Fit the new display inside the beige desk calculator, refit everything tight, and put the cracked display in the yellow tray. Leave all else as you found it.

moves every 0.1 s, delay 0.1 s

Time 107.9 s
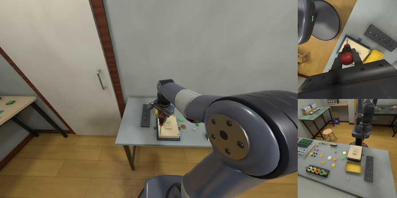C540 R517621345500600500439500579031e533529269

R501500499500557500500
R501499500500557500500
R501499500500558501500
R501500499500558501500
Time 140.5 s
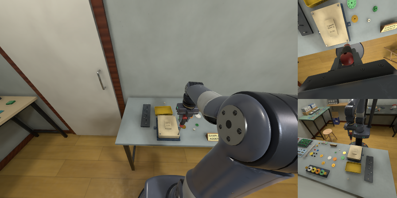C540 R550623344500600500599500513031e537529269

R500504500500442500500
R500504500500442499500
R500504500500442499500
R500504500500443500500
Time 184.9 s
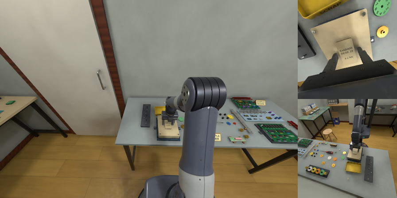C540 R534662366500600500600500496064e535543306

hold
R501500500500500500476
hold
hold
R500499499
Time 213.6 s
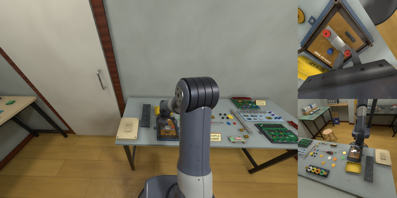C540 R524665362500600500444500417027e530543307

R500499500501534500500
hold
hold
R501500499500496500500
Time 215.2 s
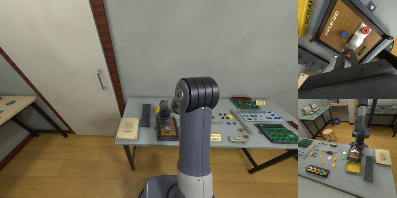C540 R524665362500600501584501445019e530543306

R500500500500442500500
R501500500500443500500
R501500500500443500500
R500500500500442499500
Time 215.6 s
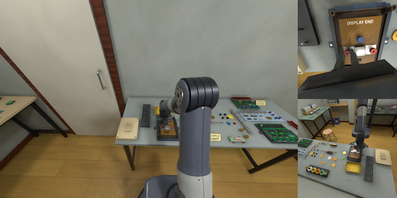C540 R524665362500600500596500529019e530543307

R500500499500442499500
R500500499500442500500
R500500499500443500500
R500500499500443500500
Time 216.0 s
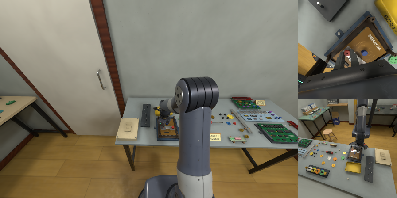C540 R524665362500600500538500592019e530543307

R500500499500443500500
R500500499500442500500
R500500499500442499500
R500500499500442499500
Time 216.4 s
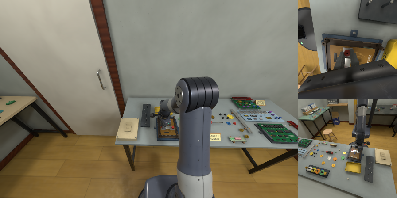C540 R524665362500600500454500589019e530543307

R500500499500443500500
R500500499500446500500
R501500499500466500500
hold
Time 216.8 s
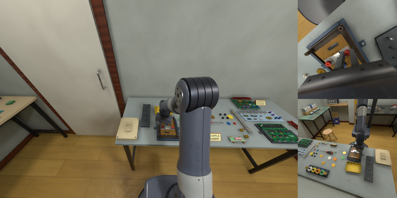C540 R524665362500600500403500523019e530543306

hold
hold
R500500499500500500510
R500500499500500500508
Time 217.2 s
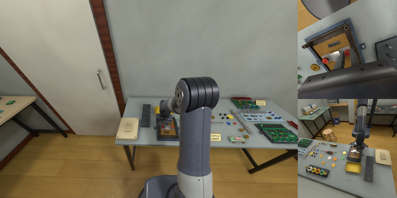C540 R524665362500600500401500513019e530543306

hold
hold
R501500499500513500500
R501500499500536500500
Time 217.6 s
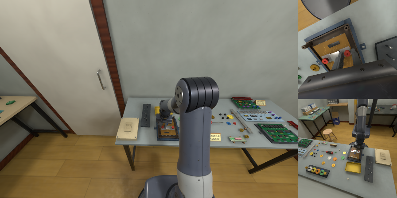C540 R524665362500600500401500516027e530543307

R501499500500552500500
R500499500500557501500
R500499499500558501500
R501499499500558500500
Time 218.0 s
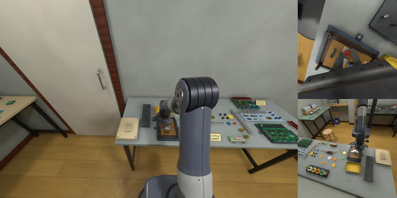C540 R524665362500600500440500580027e530543307

R501500499500558500500
R500500500500558500500
R500499500500558501500
R500499499501557501500
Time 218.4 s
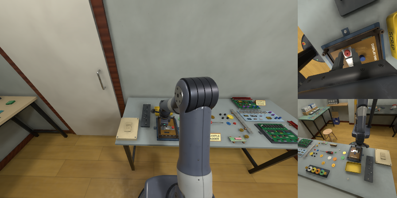C540 R524665362500600500524500597027e530544307

R501500499500557500500
R501500499500558500500
R500499500500558501500
R500499499500557501500
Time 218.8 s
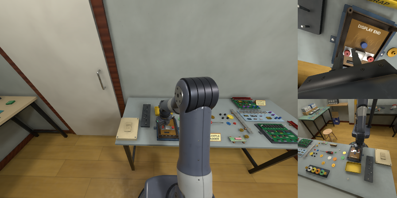C540 R524666362500600500590500543027e530543307

R501500499500557500500
R501500499500557500500
R500499500501557501500
R500499500501558501500
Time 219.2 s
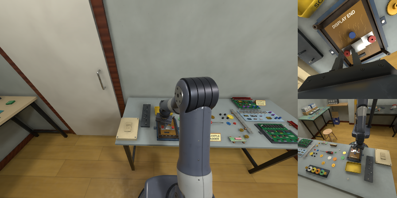C540 R524665362500600500591500460027e530544307

R501499499500558500500
R501500499500558500500
R500500500500558501500
R500499499500557501500
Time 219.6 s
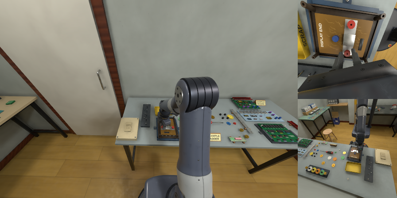C540 R524666362500600500527500404027e530543307

R501499499500557500500
R500500499500558500500
R500500500501558501500
R501499500501558501500
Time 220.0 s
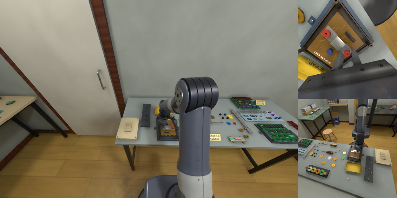C540 R524666362500600500444500417027e530544307

R501499499500545500487
R500499499500522500500
hold
hold
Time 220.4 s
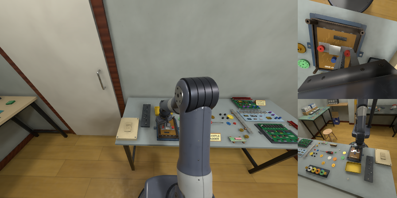C540 R524665362500600500410500457019e530543307

R501499500500486500500
R501499500500463500493
R500499499500448500504
R500500499500443499500
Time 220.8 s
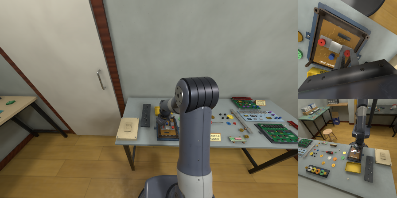C540 R524665362500600500431500427019e530543307

R500500499500442499500
R500500499500442500500
R500500499500443500500
R500500499500442500500
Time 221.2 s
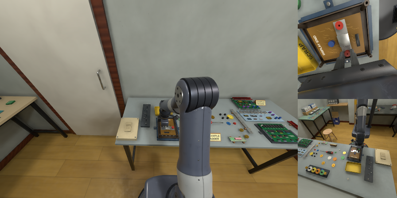C540 R524665362500600500511500401019e530543307

R500500499500442500500
R500500499500442499500
R501500499500443499500
R501500499499442499500
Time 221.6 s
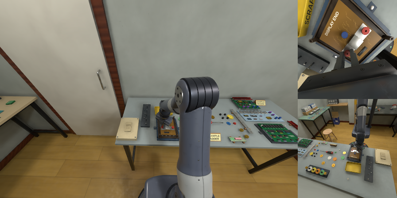C540 R524665362500600501584500445019e530543306

R501500499499442499500
R500500499500443499500
R500500499500442500500
R501500499500443500500
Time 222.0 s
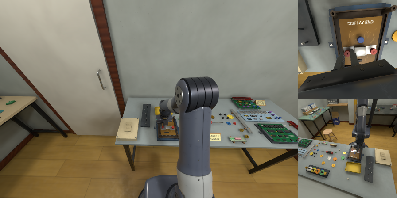C540 R524665362500600500596500529019e530543307

R501500499500442499500
R501500499500443499500
R501500499500443499500
R501500500500442500500
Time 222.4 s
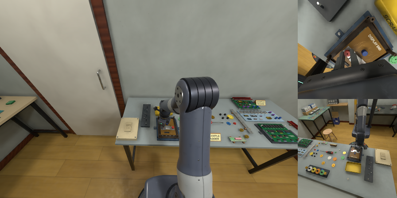C540 R524665362500600500539500592019e530543306

R501500500500442500500
R501500499500442499500
R500500499500443499500
R500500500500442499500
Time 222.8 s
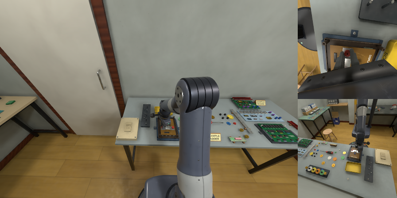C540 R524665362500600500453500588019e530543307

R501500500500443500500
R501500499500443500500
R501499499500455500500
R500497500500478500500
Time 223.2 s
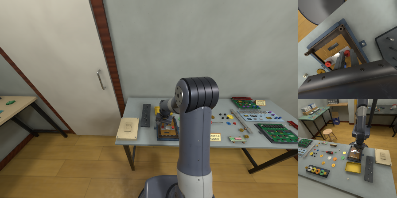C540 R524665362500600500403500524019e530543307

R500494500
R500492499
R501494499
hold
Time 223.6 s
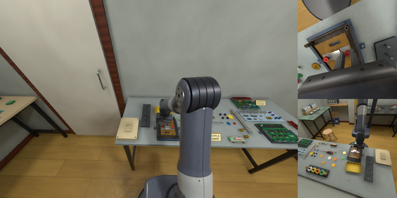C540 R524663362500600500401500513019e530543305

hold
R500499499
hold
R500497499501502500500
R500493500501505500500
R497488499500514500500
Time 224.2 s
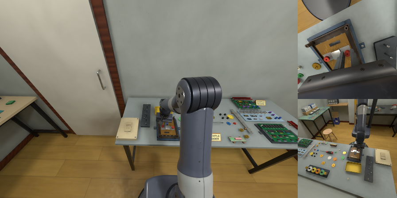C540 R524662362500600500401500514019e530542304

R493483498500527500500
R486483496500539500500
R480487495500547501500
R476493494500551501500
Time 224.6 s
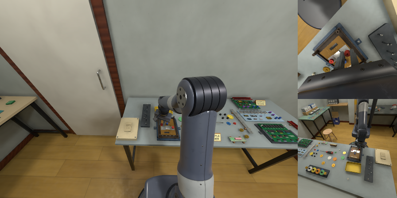C540 R520656361500600500414500550019e529540300

R473497494500552501500
R473500493500552501500
R473502493500553501500
R474505494500552501500
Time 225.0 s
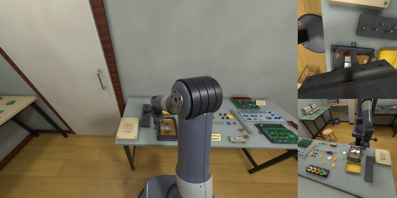C540 R509654359500600500474500597019e525539298

R476508494500552501500
R479513495500552501500
R483519496500552501500
R489523497500548501500
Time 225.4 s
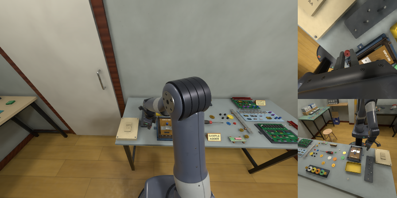C540 R498658356500600500551500586019e519541300

R494525498500541501500
R497524498500528500500
R499521499500514500500
R501515499501505500500
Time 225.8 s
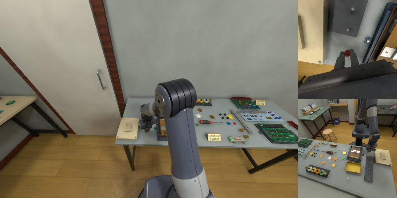C540 R494669356500600500591500542019e515546306

R502508499
R501503499
hold
R501500499499500500511
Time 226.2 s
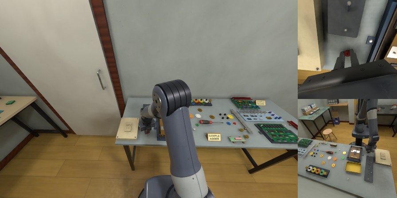C540 R494674356500600501592499538019e514548309

hold
R501500500
hold
hold
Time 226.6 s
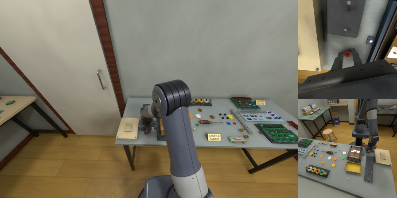C540 R494674356501600500592500538030e514548309

hold
R500495499
R501489499501503501500
R502481500501512501500
R504476500500523500500
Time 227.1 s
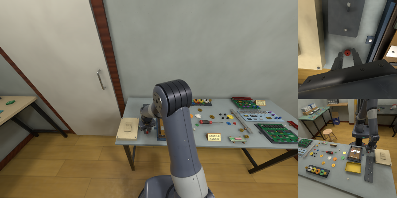C540 R494672356500600500593500537030e515547307

R509474500500535500500
R514476501500545501500
R520480502500550501500
R525485502500551500500
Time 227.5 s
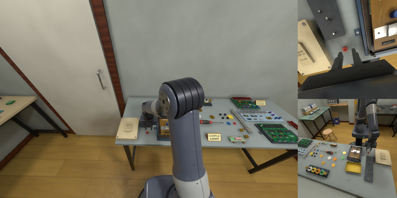C540 R498661356500600501599500487030e519542301

R527491502500550500500
R529495503500551501500
R530498503500551501500
R530499503500550500503
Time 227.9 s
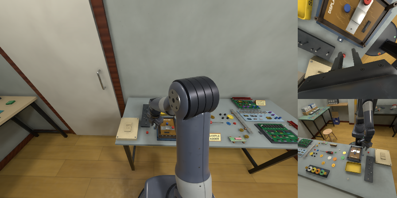C540 R509657357500600500562500421030e525539299

R529501503500550500500
R529502503500550500500
R529502503500550500500
R530502503500550500500
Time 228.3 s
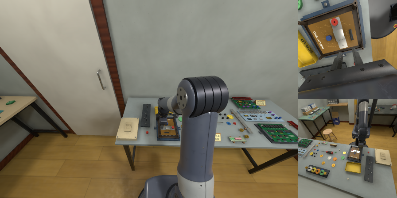C540 R522657359500600500490500400033e530539299

R530502503501550500500
R530501503501550500500
R528501502500549500500
R526502502500545500500
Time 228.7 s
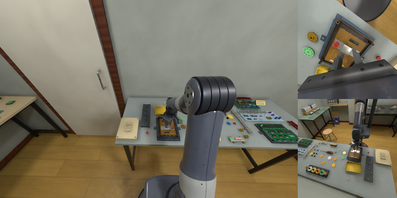C540 R535658360500600501423500436033e535540301

R520502502500534500500
R512500501500521500500
R505499500500510500500
R502499500
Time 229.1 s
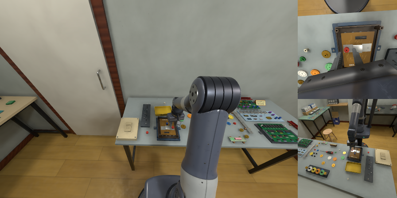C540 R543659361500600500402500483033e539541302

hold
hold
R500503499
R500507499
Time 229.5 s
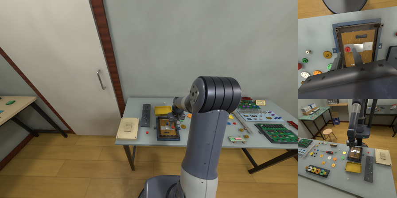C540 R544659361500600500401500485033e539541302

R500512500
R499514500
R500511500
R500506499
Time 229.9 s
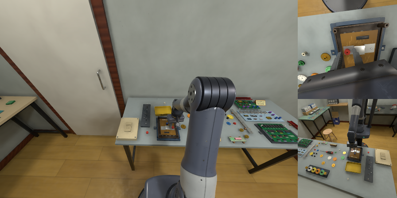C540 R544664361500600500401500485033e539542305

hold
hold
R501499500501500500479
hold
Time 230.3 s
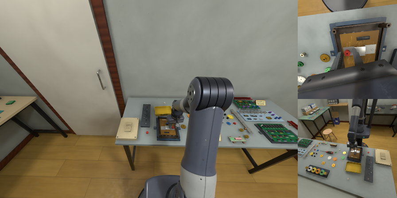C540 R544665361500600500401500485033e540543306

R500500499
hold
hold
hold
hold
R500500499500500500490
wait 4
R500500499499477500500
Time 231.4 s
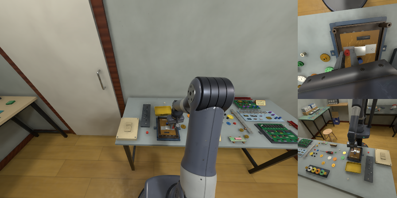C540 R544665361500600501401500485018e539543306

R500500499499454500500
R500500499500446499500
R500500499500445499500
R500500499500445500500
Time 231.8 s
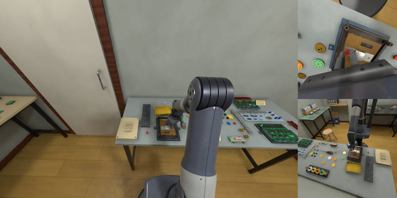C540 R544665361500600500423500436018e539543306

R500500499500446500500
R500500500500446499500
R501500500500446499500
R501500500500446500500
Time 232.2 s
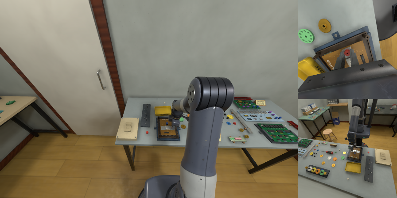C540 R544665361500600500496500400018e539543306

R501500500500446500500
R501500500500445499500
R500500500500445499500
R500500500500446499500
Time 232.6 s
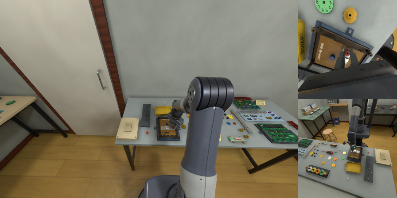C540 R544665361500600500571500430018e540543306

R500500500500446499500
R500500500500445499500
R500500500500445499500
R500500500500446499500
